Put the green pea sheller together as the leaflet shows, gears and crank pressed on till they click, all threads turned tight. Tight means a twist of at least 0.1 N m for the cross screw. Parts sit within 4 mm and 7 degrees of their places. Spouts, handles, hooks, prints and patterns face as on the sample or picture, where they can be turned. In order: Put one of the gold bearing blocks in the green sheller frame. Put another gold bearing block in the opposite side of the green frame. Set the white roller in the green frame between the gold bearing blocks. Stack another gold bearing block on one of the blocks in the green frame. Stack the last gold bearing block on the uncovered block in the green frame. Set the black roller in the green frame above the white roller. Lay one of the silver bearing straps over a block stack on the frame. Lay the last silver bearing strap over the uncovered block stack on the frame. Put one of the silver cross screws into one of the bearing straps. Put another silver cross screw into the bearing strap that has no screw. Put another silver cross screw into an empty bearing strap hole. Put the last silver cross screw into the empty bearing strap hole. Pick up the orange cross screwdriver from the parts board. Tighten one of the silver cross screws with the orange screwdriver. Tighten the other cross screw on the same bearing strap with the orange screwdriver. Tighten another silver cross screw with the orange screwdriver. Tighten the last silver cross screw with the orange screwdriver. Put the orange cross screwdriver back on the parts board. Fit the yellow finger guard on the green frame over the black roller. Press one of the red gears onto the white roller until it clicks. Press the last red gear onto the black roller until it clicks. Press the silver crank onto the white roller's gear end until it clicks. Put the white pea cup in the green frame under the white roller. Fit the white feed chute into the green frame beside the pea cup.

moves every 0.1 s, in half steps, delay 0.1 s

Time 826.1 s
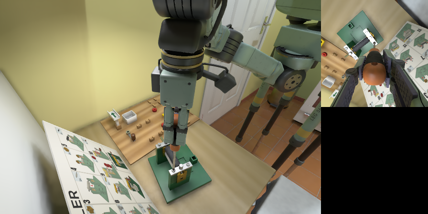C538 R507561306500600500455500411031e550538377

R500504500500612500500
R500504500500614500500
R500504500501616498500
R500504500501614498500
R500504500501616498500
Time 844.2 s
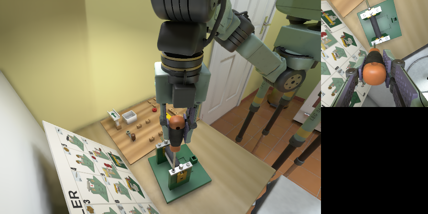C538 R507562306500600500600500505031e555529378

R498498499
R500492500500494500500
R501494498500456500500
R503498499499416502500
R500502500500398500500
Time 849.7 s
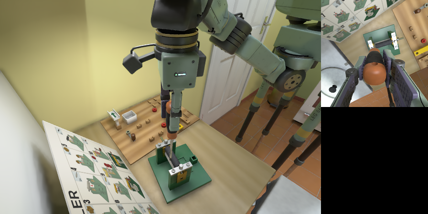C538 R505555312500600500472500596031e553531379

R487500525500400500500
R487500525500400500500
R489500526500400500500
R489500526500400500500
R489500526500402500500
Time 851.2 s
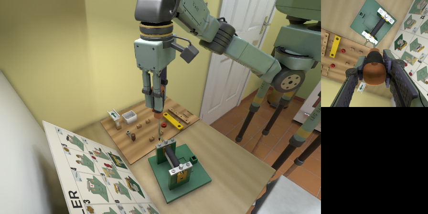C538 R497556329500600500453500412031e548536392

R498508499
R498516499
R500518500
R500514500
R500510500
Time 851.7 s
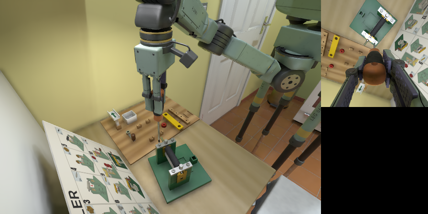C538 R497560329500600500453500412031e547538393

R500508500498508499500
R500506500498548499500e503492507
R500502500500592500500
R501502498500610500500
R501502498500614500500
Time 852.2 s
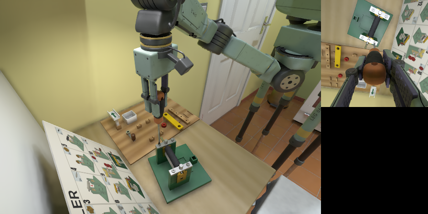C538 R497561329500600500418500442031e548536394

R500502500500614500500
R500502500500614500500
R501502498500616500500
R501502498500614500500
R500502500500612500500
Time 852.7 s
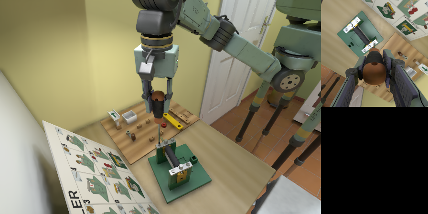C538 R498561329500600500411500546031e550533395

R500502500498614499500
R500502500498614499500
R498502499500616500500
R498502499500614500500
R498502499500616500500
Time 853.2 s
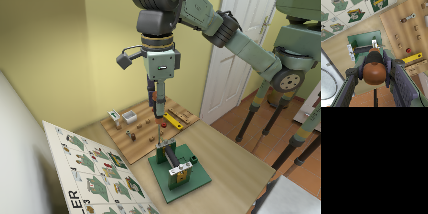C538 R497561329500600500499500600031e552530395

R500502500500616500500e499500502
R500502500500614500500
R500502500498612499500
R500502500498616499500e497506501
R498502499500612500500
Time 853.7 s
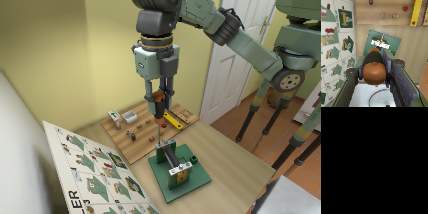C538 R497561329500600500589500546031e552529395

R498502499500606500500
R500502500500564500500
R500502500500522500500
hold
hold
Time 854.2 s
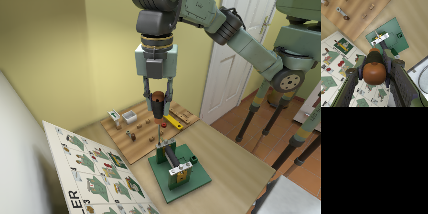C538 R497561329500600500599500486031e553528395

R500496500
R500490500500492500500
R501490498500452500500
R501496498500408500500
R500502500500388500500
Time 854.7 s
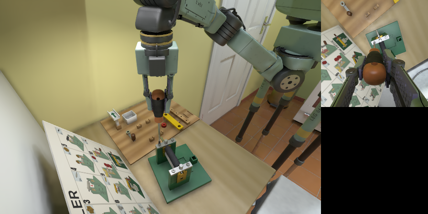C538 R498560329500600500597500523031e552529394

R499502502499388502500
R502500501499386502500
R502500501500386500500
R500502500502388501500
R500502500500388500500
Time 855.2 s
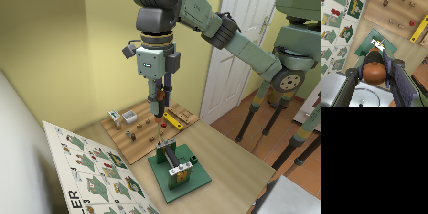C538 R497560329500600500527500596031e550533395

R500500500500384500500
R500500500500386500500
R500500500500386500500
R500500500500386500500
R500500500500388500500
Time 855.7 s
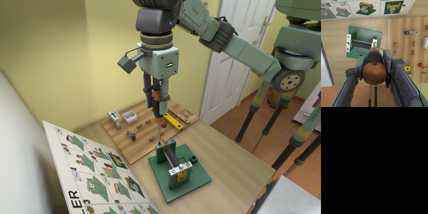C538 R497561329500600500420500560031e549536394

R500498500500386500500
R500498500500388500500
R500500500499386502500
R500500500499386502500
R499500502500386500500
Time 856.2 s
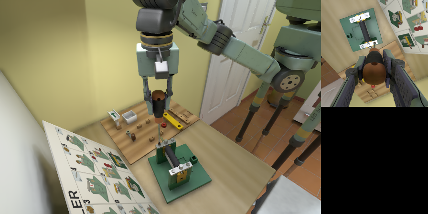C538 R497560329500600499406500466031e547538394

R500500500502388501500
R500500500502384501500
R500500500500384500500
R498500499500396500500
R500504500500434500500e501498503
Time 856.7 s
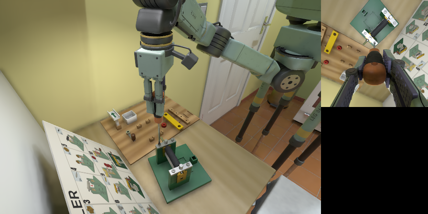C538 R497561329500600500483500401031e547540393

R501506498500486500500
R500504500500544500500
R500504500500590500500
R500504500500612500500
R500504500500614500500
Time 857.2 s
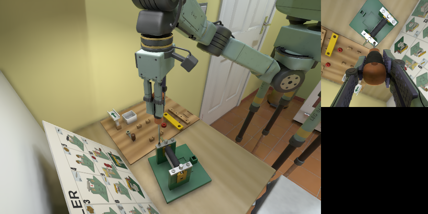C538 R497561329500600500440500420031e547538394

R499504502498614499500
R500504500498616499500
R500504500500614500500
R501504498501614498500
R498504499501616498500
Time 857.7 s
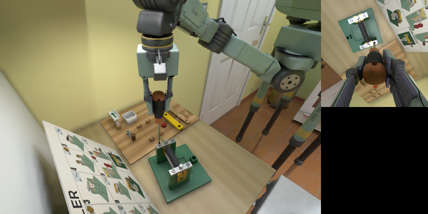C538 R497561329500600500401500516031e549536395

R500504500500614500500
R501504498500616500500
R500504500500614500500
R498504499500614500500
R498504499498616499500
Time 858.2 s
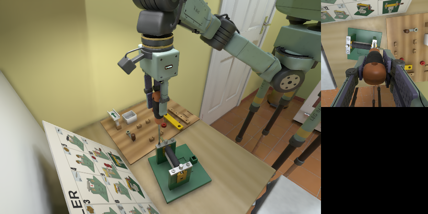C538 R498561329500600500468500595031e550533395

R498504499498616499500
R498504499500616500500
R498504499500616500500
R500504500500614500500
R500504500500616500500e499502502
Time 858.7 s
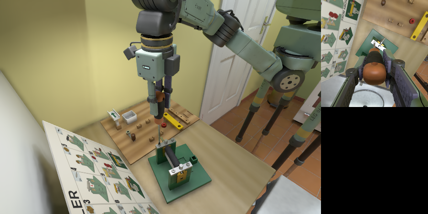C538 R497561329500600500569500572031e552529395

R498504499500614500500
R498504499498614499500
R500504500500608500500
R500504500500566500500
R498504499500524500500
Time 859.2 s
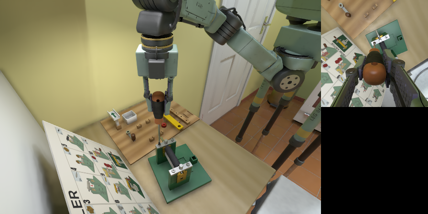C538 R498561329500600500599500488031e553528395

hold
hold
R500496500
R500490500500492500500
R500492500500452500500
R501498498500408500500
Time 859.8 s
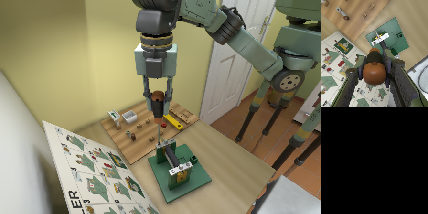C538 R497560329500600500600500501031e553528394

R500502500500388500500
R500502500500386500500
R500502500500386500500
R500500500500386500500
R500500500500388500500
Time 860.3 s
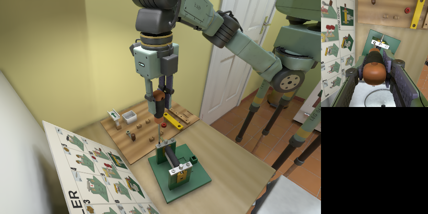C538 R497561329500600500555500583031e551532394

R500500500499388502500
R503500499499384502500
R502500501500386500500
R499500502502388501500
R498500499500386500500
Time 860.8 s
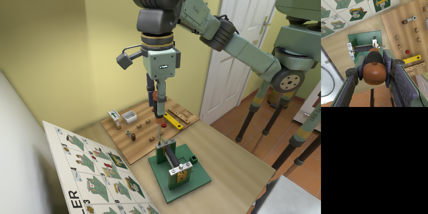C538 R498561329500600499452500588031e549535395

R500500500500386500500
R500500500500386500500
R500500500502386501500
R500500500500386500500
R499500502500388500500
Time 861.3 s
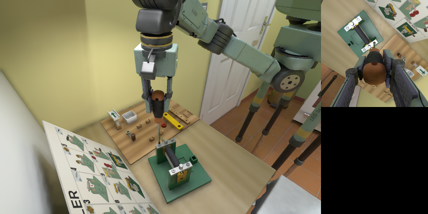C538 R497561329500600500400500499031e548538394

R499500502500386500500
R500498500500386500500
R500498500500386500500
R500500500500386500500
R500502500500392500500
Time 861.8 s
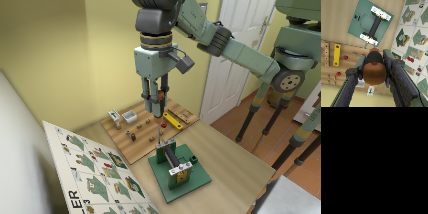C538 R497561329500600500454500411031e547540393

R501504498500434500500
R501506498500486500500
R500506500500544500500
R500504500500592500500
R500504500500612500500
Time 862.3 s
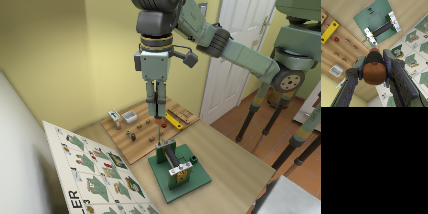C538 R497561329500600500468500405031e547540394

R499504502500614500500
R499504502500616500500
R500504500501616498500
R498504499501616498500
R500504500500616500500
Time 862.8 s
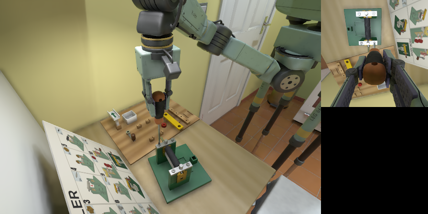C538 R497561329500600500402500482031e548538394

R500504500500618500500
R500504500500616500500
R498504499501618498500
R500504500500618500500
R500504500500618500500
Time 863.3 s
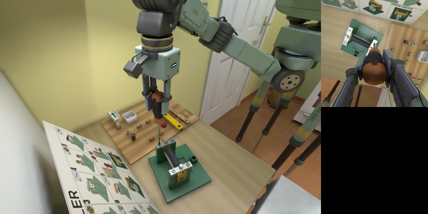C538 R497561329500600500439500579031e549535395

R498504499498616499500
R498504499501616498500
R498504499500616500500e511480502
R500504500500618500500
R500504500500616500500
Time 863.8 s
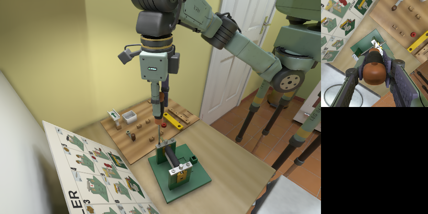C538 R497562329500600500542500591031e552530395

R498504499500612500500e502498501
R498504499500616500500
R497504501500614500500e502498501
R499504502500606500500
R499504502500568500500
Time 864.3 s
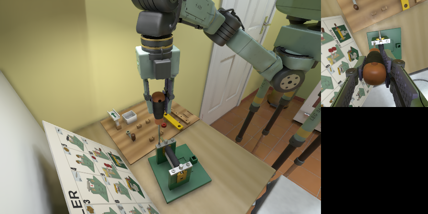C538 R497562329500600500600500506031e552529395

R500504500500524500500
hold
hold
R498498499
R498492499500492500500
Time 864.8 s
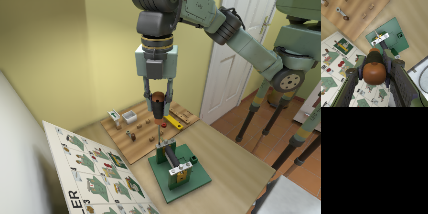C538 R498562329500600500599500486031e553528395

R500492500500452500500
R500496500500408500500
R500500500500390500500
R500502500500388500500
R502500501500386500500
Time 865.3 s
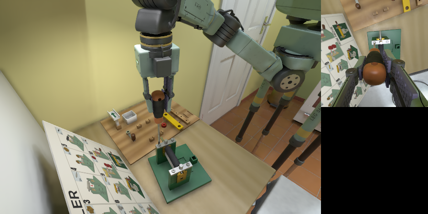C538 R497561329500600500580500560031e551531395

R500502500500386500500
R500502500500384500500
R500500500500386500500
R500500500499388502500
R500500500499386502500
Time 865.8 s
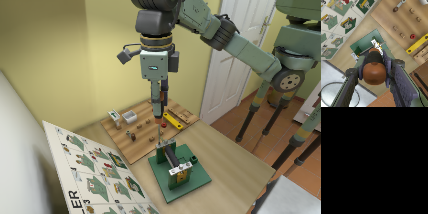C538 R497561329500600500495500600031e549534395

R500500500500384500500
R500500500500388500500
R500500500500386500500
R500498500502386501500
R500498500500384500500
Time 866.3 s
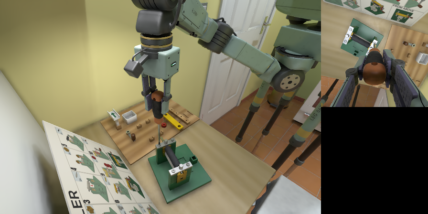C538 R497561329500600500409500542031e548537394

R500500500500386500500
R499500502500386500500
R500500500500386500500
R500500500500386500500
R500500500500388500500
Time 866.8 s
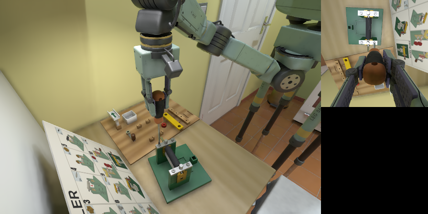C538 R497561329500600500422500438031e547539394

R500500500500388500500
R500500500502394501500
R500504500499436502500
R501508498500484500500
R500506500500544500500
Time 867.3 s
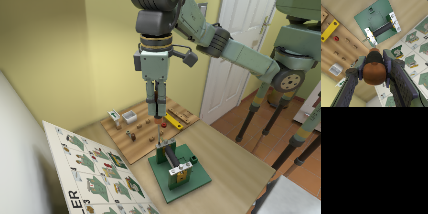C538 R497562329500600500491500400031e546541394

R500504500500592500500
R499504502500612500500
R500504500500614500500
R500504500500618500500
R500504500498616499500
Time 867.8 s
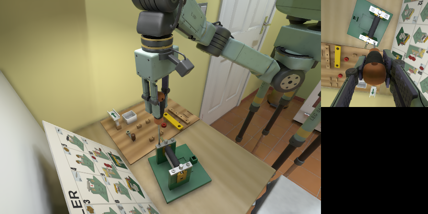C538 R497562329499600500418499443031e547539395

R500504500498616499500
R498504499501616498500
R499504497501618498500
R501504498500616500500
R500504500500614500500
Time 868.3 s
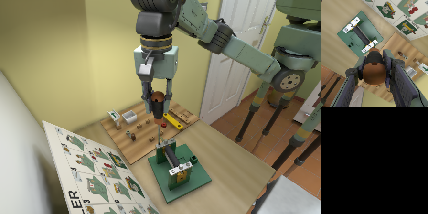C538 R497562329500600500411500546031e548536395

R498504499498618499500
R498504499500614500500
R500504500500616500500e510482503
R500504500500618500500
R498504499500618500500
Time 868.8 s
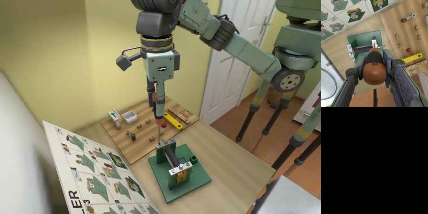C538 R498562329500600500499500600031e550532395

R498504499500616500500
R498504499500616500500
R498504499500614500500e503494502
R498504499500618500500e499502502
R498506499500616500500
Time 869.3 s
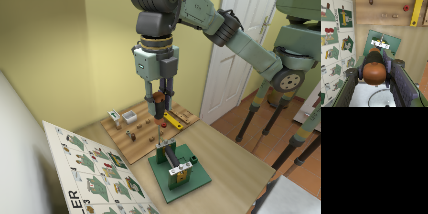C538 R497562329500600500589500547031e552530395

R499506502500606500500
R499504502500568500500
R498504499500524500500
R498504499
hold
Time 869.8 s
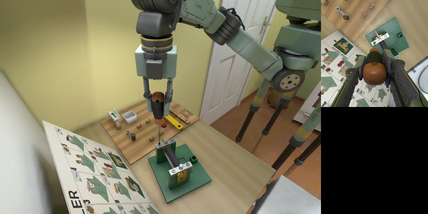C538 R497562329500600500599500486031e553528395

hold
R498498499
R498492499500494500500
R500492500500452500500
R502496501499408502500
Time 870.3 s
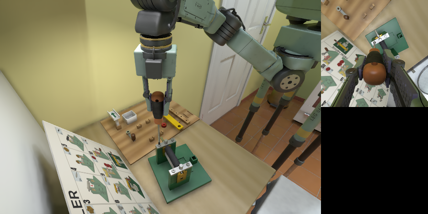C538 R497561329500600500600500502031e553529394

R502502501500390500500
R500502500500386500500
R501500498500388500500
R500500500502384501500
R500502500502388501500
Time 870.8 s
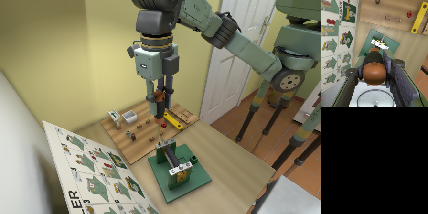C538 R497561329500600500547500588031e550532395

R500502500500386500500
R501500503500386500500
R499498502500388500500
R500500500500386500500
R500502500500384500500
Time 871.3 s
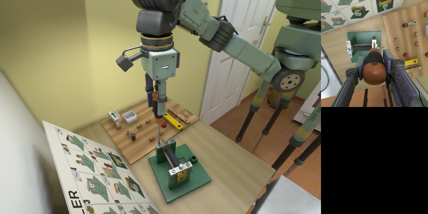C538 R497561329500600500444500583031e549536395

R500500500500386500500
R500498500500388500500
R500500500500386500500
R500500500500386500500
R500500500500386500500
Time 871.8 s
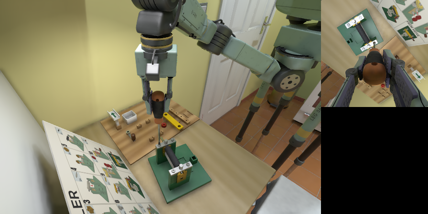C538 R497561329500600500401500488031e547538395

R500498500500388500500
R498500499500386500500
R498500499500386500500
R500500500502386501500
R500500500502392501500
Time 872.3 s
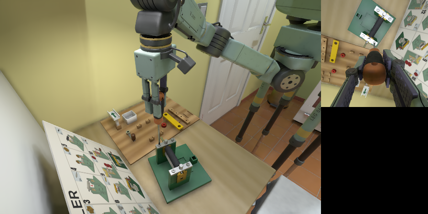C538 R497561329500600500465500406031e546540393

R500504500500436500500
R500508500500486500500
R500506500500544500500
R500506500500592500500
R499506502500610500500
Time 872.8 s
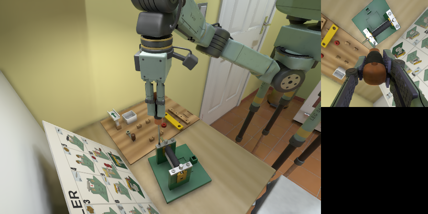C538 R497562329500600500460500408031e546540394

R499506502500618500500
R500506500500616500500
R500506500500618500500
R498506499500614500500
R498506499500616500500
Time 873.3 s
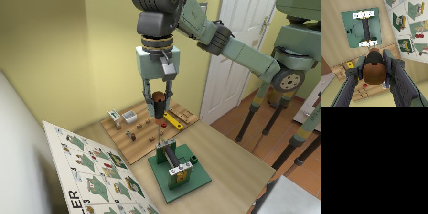C538 R497562329500600500400500504031e547538395

R500506500500616500500
R500506500500616500500
R498506499500616500500
R498506499500616500500
R498506499500616500500
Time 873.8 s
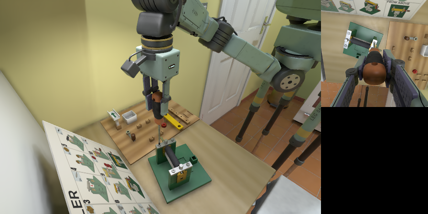C538 R498562329500600500448500585031e549535395

R498506499500616500500
R498506499500616500500
R498506499500616500500
R498506499500616500500
R498506499500616500500
